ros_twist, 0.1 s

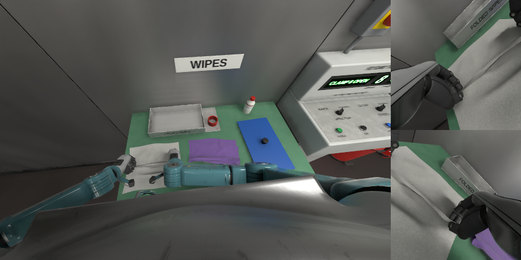R 317 68 13, 2 1 -100, 100 -1 2, 3, tips 16 40 121, 23 58 124, 6 58 123. L 315 281 13, 1 0 -100, -100 1 -1, 1, tips 16 -40 120, 23 -56 123, 6 -57 122. Base. Head -7 58. Camera 95 -8 667, 52 -6 -85, -12 -99 0

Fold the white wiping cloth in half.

right_twist: {linear: {x: 0.002, y: 0.001, z: 0.015}, angular: {x: 0.00, y: 0.00, z: 0.00}}
right_gripper: {position: 0.001}
right_thumb: {thumb_x: 0.000, thumb_y: 0.000, thumb_z: 0.000}
right_index: {index_x: 0.000, index_y: -0.013, index_z: -0.001}
right_middle: {middle_x: 0.000, middle_y: 0.000, middle_z: 0.000}
left_twist: {linear: {x: 0.002, y: -0.002, z: 0.014}, angular: {x: 0.00, y: 0.00, z: 0.00}}
left_gripper: {position: 0.001}
left_thumb: {thumb_x: 0.000, thumb_y: 0.000, thumb_z: 0.000}
left_index: {index_x: 0.001, index_y: 0.021, index_z: -0.005}
left_middle: {middle_x: 0.000, middle_y: 0.000, middle_z: 0.000}
cmd_vel: {linear: {x: 0.000, y: 0.000}, angular: {z: 0.00}}
head: {pan: 0.00, tilt: 0.00}
